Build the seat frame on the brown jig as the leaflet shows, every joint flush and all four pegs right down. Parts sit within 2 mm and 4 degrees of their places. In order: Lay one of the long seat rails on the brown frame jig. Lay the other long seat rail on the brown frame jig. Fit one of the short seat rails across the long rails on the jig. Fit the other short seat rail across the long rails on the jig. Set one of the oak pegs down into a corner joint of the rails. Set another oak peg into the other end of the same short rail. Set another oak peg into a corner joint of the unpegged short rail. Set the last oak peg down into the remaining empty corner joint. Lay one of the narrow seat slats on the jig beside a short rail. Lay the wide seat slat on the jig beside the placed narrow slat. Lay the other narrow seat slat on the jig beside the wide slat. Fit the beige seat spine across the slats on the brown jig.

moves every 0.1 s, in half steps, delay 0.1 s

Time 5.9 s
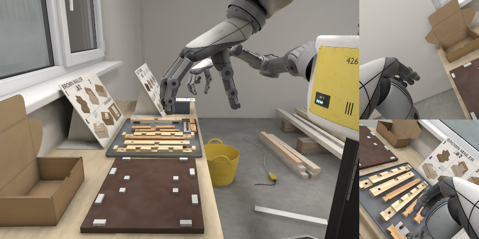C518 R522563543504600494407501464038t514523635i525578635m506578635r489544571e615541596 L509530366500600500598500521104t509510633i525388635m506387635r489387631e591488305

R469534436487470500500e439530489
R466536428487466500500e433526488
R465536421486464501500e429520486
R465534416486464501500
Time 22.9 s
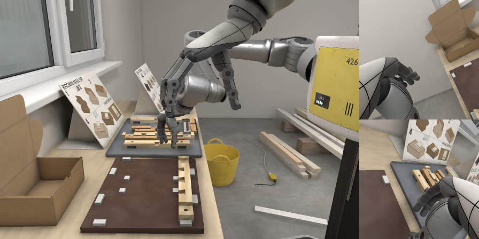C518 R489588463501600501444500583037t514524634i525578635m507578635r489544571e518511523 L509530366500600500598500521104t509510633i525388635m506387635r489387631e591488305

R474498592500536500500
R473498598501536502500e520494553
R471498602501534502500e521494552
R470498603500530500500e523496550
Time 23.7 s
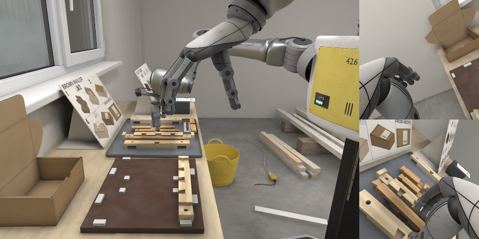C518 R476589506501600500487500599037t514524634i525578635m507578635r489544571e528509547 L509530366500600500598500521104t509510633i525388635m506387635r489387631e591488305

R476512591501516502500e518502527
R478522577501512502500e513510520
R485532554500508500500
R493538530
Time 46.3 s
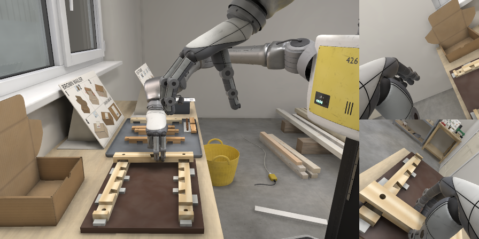C518 R484597454499600500500500400030t515528634i525574635m506574635r489547560e529521549 L509530366500600500598500521104t509510633i525388635m506387635r489387631e591487305

R503510500500500503500t501530490
R503510500t501530490
R502506499t501530490
R499502498t501530490
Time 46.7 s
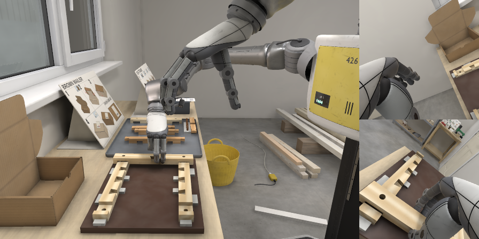C518 R484599454498600499500499400030t515528634i525574635m506574635r489547560e529522549 L509530366500600500598500521104t509510633i525388635m506387635r489387631e591487305

R502502499t501530490
R503500498t501530490
R504500502t501530490
R504500505t501531489
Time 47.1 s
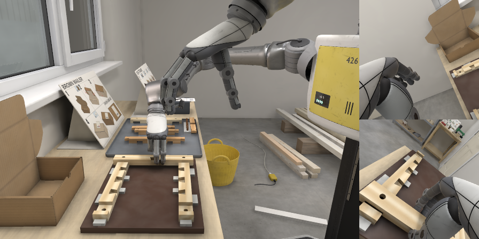C518 R484600454498600499500499400030t515527634i525574635m506574635r489547560e529523549 L509530366500600500598500521104t509510633i525388635m506387635r489387631e591487305

R502500506t501530490
R500500503t501530490m500487495
Rt500530490
R499498496t500530490
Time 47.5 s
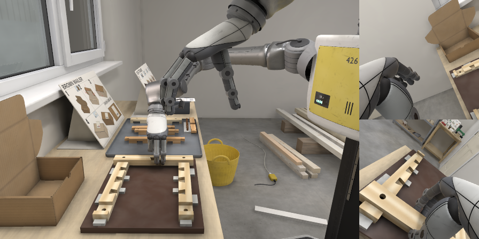C518 R484600455498600499500499400030t515528634i525574635m507574635r489547560e529523549 L509530366500600500598500521104t509510633i525388635m506387635r489387631e591487305

R501498494t500530490
R504500495t500530490
R504500499t500530489
R505498504t500531489
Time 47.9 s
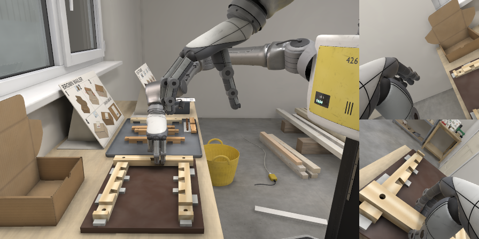C518 R484600454498600499500499400030t515527634i526573635m507574635r489547560e529523549 L509530366500600500598500521104t509510633i525388635m506387635r489387631e591487305

R502498503t500530489
R500498503t500530490
Rt500530490
R502500499t500530490
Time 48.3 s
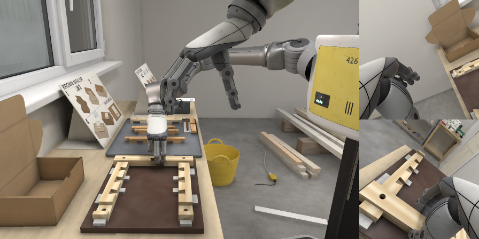C518 R484600455498600499500499400030t515528634i526574635m507574635r489547560e529523549 L509530366500600500598500521104t509510633i525388635m506387635r489387631e591487305

R503502498t500530490
R502504499t500530490
R502506499t500530490
R502506499t500530490
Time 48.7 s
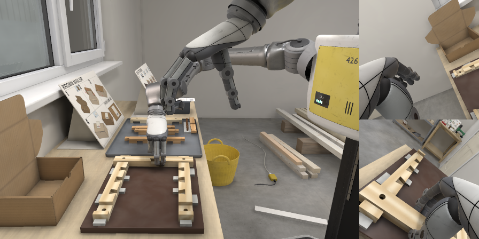C518 R484601454498600499500499400030t515527634i526574635m507574635r489547560e529524549 L509530366500600500598500521104t509510633i525388635m506387635r489387631e591487305

R502504499t500530490
Rt500530490
Rt500530490
Rt500530490
Rt500526492i499488497m499489496
Rt500511498i500495499m500495499
Rt500499500i499500500m501500500
Ri500501500m500501500
Ri500501500
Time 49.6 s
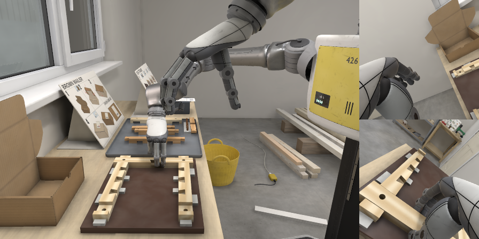C518 R484602454498600499500499400033t514525634i525574635m508575635r489547560e529524549 L509530366500600500598500521104t509510633i525388635m506387635r489387631e591487305

Rt500501500i500501500m500501500
Rt500499500i500502500m500502500
Rt499494500i500506500m500506500r500499502
Rt499492499i500507500m500507500r500498506
Rt499495500i500504500m500504500r500497507
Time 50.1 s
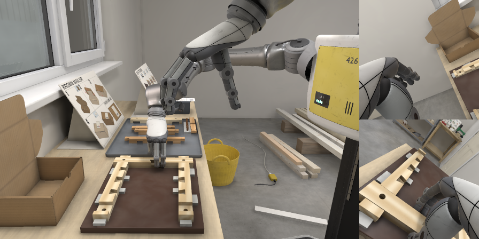C518 R484602454498600499500499400045t513520634i526581635m507581635r489545563e529524549 L509530366500600500598500521104t509510633i525388635m506387635r489387631e591487305

Rt500499500r500498507
Rt500501500r500499505
hold
R503496500t500501500r500500502
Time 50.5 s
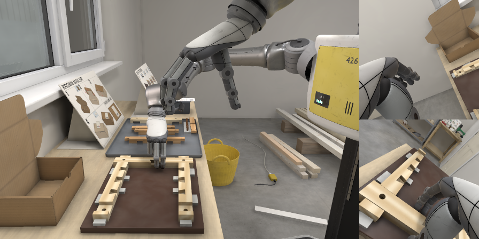C518 R484602454498600499500499400047t513519634i526582635m507582635r489543570e529524549 L509530366500600500598500521104t509510633i525388635m506387635r489387631e591487305

hold
R501496502
R501494502
R503478500
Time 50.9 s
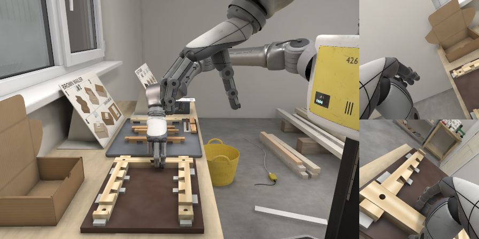C518 R484602454498600499500499400046t513519634i526582635m507582635r489543571e529524549 L509530366500600500598500521104t509510633i525388635m506387635r489387631e591487305

R503458500e498472501
R500444513500510500500e504460512
R497438530502522499500t500499500i500501500m500501500e516464528
R496450541500530500500t499496500i500505500m500505500e524468535
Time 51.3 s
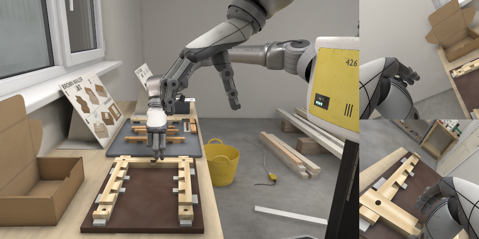C518 R483591457498600500492500400047t513519634i526582635m507582635r489543571e531517553 L509529366500600500598500521104t509510633i525388635m506387635r489387631e591487305

R496478548500534500500
R493494550500538500500i500503500
R493496550500538500500
R496500551500538500500
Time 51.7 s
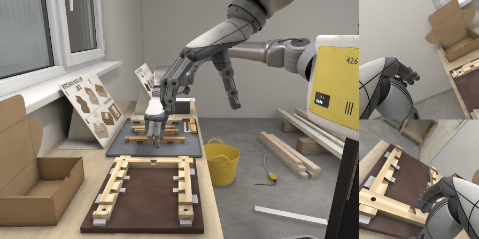C518 R482588467498600500469500405055t513516634i526587635m507587635r489543571e536513559 L509530366500600500598500521104t509510633i525388635m506387635r489387631e591488305

R495500549500538500500
R495500549500538500500
R495500549500538500500
R493498550500538500500
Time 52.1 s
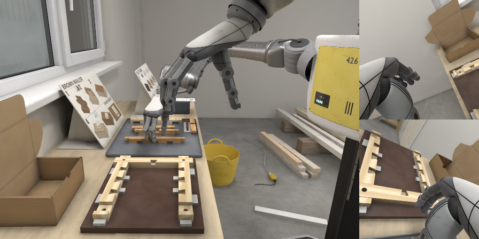C518 R480588479499600501440500420055t513515634i526587635m507587635r489543571e544514569 L509530366500600500598500521104t509510633i525388635m506387635r489387631e591488305

R495498549500538500500
R495498549500538500500
R495500549500536500500
R493500550500536500500
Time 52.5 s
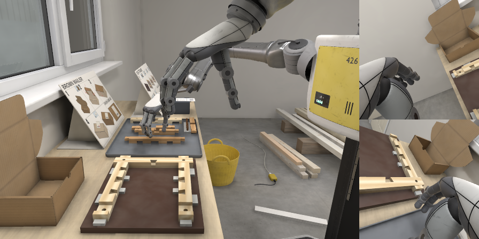C518 R478588488499600501422500437055t513515634i526587635m507587635r489543571e549515573 L509530366500600500598500521104t509510633i525388635m506387635r489387631e591488305

R495498549501538502500
R495498549501538502500
R495498549500538500500
R495500549500538500500e509498506
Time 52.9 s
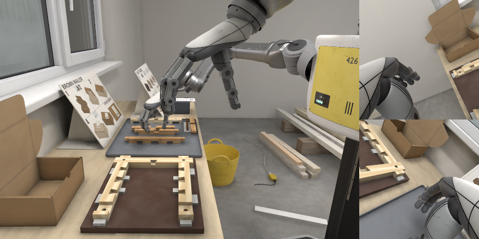C518 R476588499499600501408500461055t513515634i526587635m507587635r489543571e554516577 L509530366500600500598500521104t509510633i525388635m506387635r489387631e591488305

R493500550500538500500
R493498550500538500500
R495498549503538500500
R495498549503538500500
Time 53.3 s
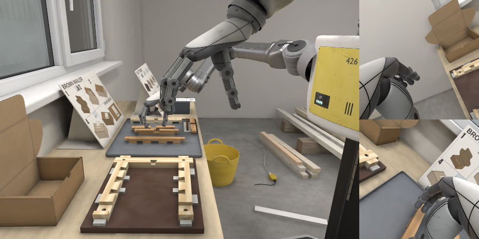C518 R475588512500600501400500493055t513515634i526587635m507587635r489543571e557515579 L509529366500600500598500521104t509510633i525388635m506387635r489387631e591488305

R495498549500536500500
R495498549500536500500
R495498549502538499500
R493498548503538500500
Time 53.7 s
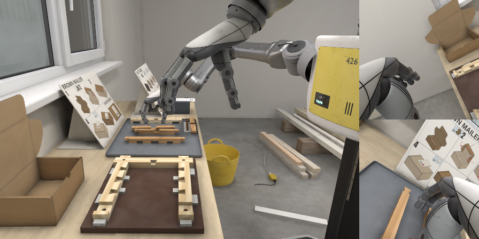C518 R473588523501600500402501521055t513515634i526587635m507587635r489543571e559515580 L509530366500600500598500521104t509510633i525388635m506387635r489387631e591488305

R493498548501538502500
R495498549500538500500e495500496
R495498549500538500500e494498495
R495496549503538500500e490500493 Le496504501
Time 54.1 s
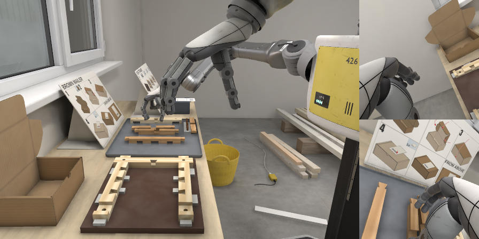C518 R471589534500600500412500548055t513515634i526587635m507587635r489543571e559515580 L509530366500600500598500521104t509510633i525388635m506387635r489387631e591488305

R493496548503538500500
R492496549500538500500
R495502549500536500500
R495498549502538499500
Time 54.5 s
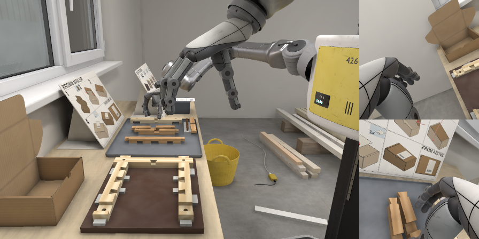C518 R469589544500600500429501571055t513515634i526587635m507587635r489543571e557515579 L509530366500600500598500521104t509510633i525388635m506387635r489387631e591488305

R495496549503538500500
R495496549501538502500
R495498549500538500500
R495498549502538499500
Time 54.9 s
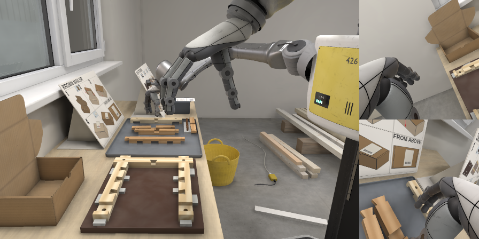C518 R468589555500600499453501588055t513515634i526587635m507587635r489543571e556517578 L509530366500600500598500521104t509510633i525388635m506387635r489387631e591488305

R493496548503538500500
R493496548501538502500
R495498549500536500500e478506484 Le496504501
R495504546502534499500
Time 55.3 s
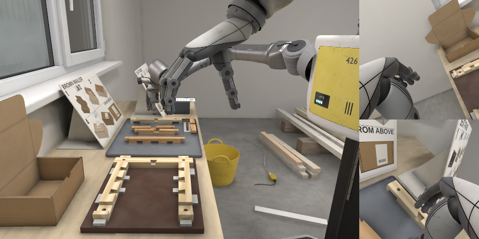C518 R466589566501600499479501598055t513515634i526587635m507587635r489543571e553518576 L509530366500600500598500521104t509510633i525388635m506387635r489387631e591488305

R494510542503532500500
R497526532501526502500
R500538523501518502500
R501538512503510500500
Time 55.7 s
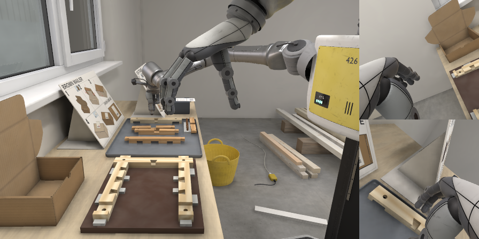C518 R465593573500600499497501600055t513515634i526587635m507587635r489543571e550521574 L509530366500600500598500521104t509510633i525388635m506387635r489387631e591488305

R501528504
R502514499500500500500
hold
hold
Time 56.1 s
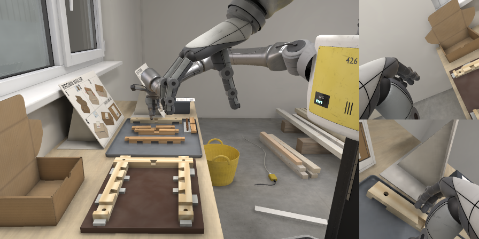C518 R465599574501600500500500600055t513515634i526587635m507587635r489543571e548525572 L509530366500600500598500521104t509510633i525388635m506387635r489387631e591488305

hold
hold
R504500505496500501500
R503504510488500501500
R503508510488500501500
